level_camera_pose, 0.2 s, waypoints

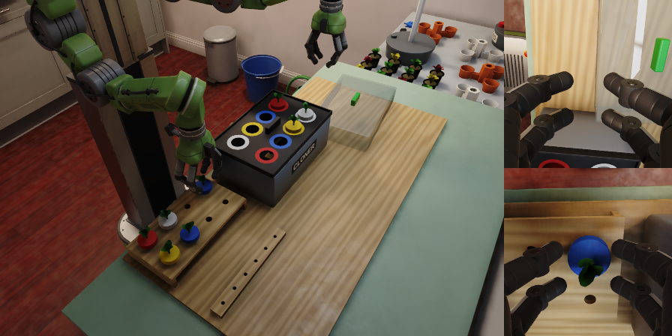R -150 683 647, 0 100 0, 58 0 82, 40, tips 18 -28 146, 18 28 146, -18 28 146, -18 -28 146. L 198 575 1028, 0 100 0, 86 0 -51, 25, tips 19 20 146, 18 -20 146, -18 -21 146, -18 21 146. Base. Camera 774, -2 71 71, 100 3 0
R463671412500600500558500582040t500500500i500500500m500500500r500500500 L549644507500600500586500449025t500500500i500500500m500500500r500500500 B500500500

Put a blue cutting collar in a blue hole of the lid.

R463676412500600500558500581039 L550644507
